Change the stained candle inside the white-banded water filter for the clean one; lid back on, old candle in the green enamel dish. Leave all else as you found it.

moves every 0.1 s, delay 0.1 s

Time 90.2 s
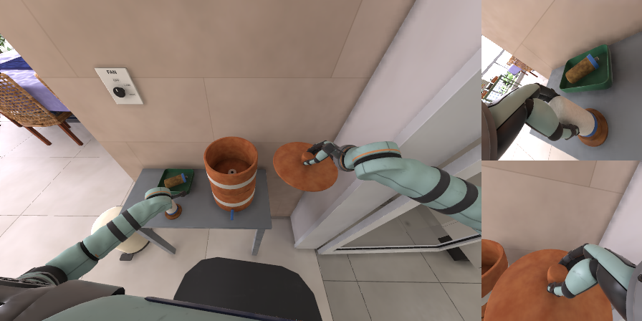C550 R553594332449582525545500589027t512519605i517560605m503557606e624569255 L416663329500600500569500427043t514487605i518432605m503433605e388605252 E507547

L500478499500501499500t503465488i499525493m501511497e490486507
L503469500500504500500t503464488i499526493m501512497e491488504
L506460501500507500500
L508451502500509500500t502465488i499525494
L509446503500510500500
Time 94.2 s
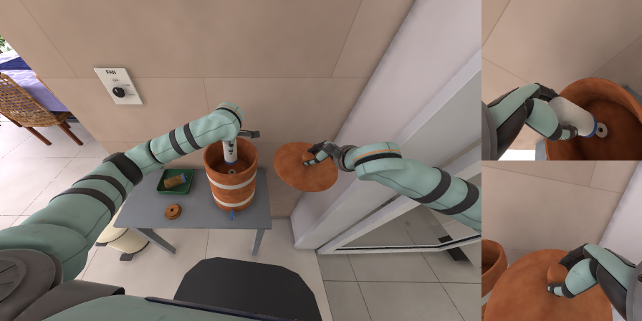C550 R553594331449582525545500589027t512519605i517560605m503557606e624569254 L489600352500600500517500401042t512487605i518433605m504433605e424578308 E507547

L499500498
L499511498
L499522498
L498528497
L498527497
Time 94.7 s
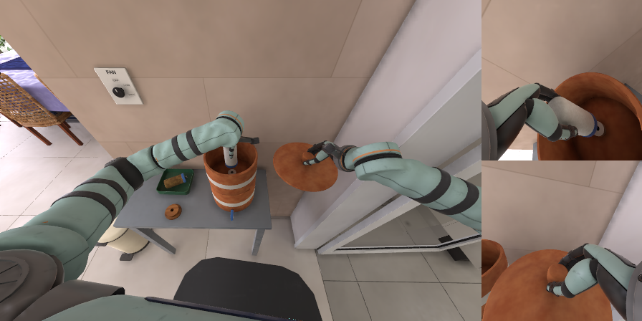C550 R553594331449582525545500589027t514519605i517560605m503557606e624569254 L489609352500600500517500401042t512487604i518433605m504433605e423583305 E507547

L499521498t505468490
L499514498
L499509498
Rt502523493 L499507498
L499505498
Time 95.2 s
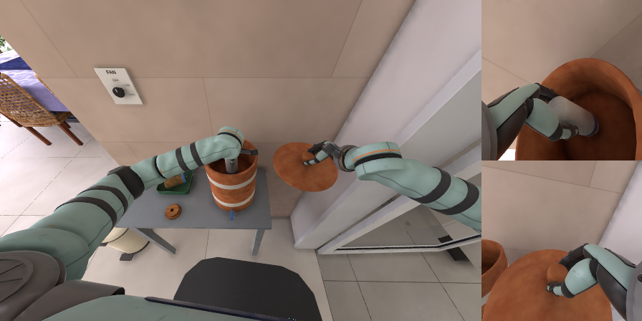C550 R553594331449582525545500589027t514519605i517560605m503557606e624569254 L489619352500600500517500401042t514487605i517432605m504433605e423587303 E507547

L499503498
hold
hold
L499498498t503467489i499525494m500511497
hold
